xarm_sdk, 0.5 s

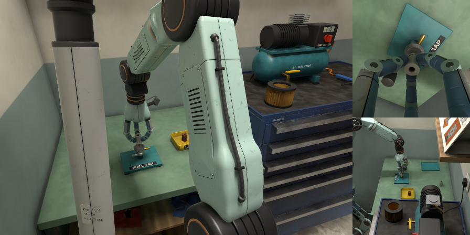R 369 277 108, 7 7 -100, -92 -39 -9, 15, tips 0 -13 146, 15 9 146, -14 8 146. Base. Camera -293 58 557, 87 10 -48, 11 -99 -1
arm.set_servo_cartesian([369.2, 276.8, 108.2, -174.9, 2.4, -66.5])
arm.set_gripper_position(90)
arm.move_thumb(0.0, -13.0, 145.7)
arm.move_index(14.7, 8.6, 145.9)
arm.move_middle(-14.2, 8.3, 145.9)
base.move(0.0, 0.0, 0.0)

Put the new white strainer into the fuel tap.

arm.set_servo_cartesian([369.2, 276.9, 91.9, -174.8, 2.4, -66.5])
arm.set_gripper_position(1)
arm.move_thumb(0.0, -2.6, 140.3)
arm.move_index(-2.1, 1.1, 136.9)
arm.move_middle(2.5, 0.3, 136.2)
base.move(0.0, -0.1, 0.0)
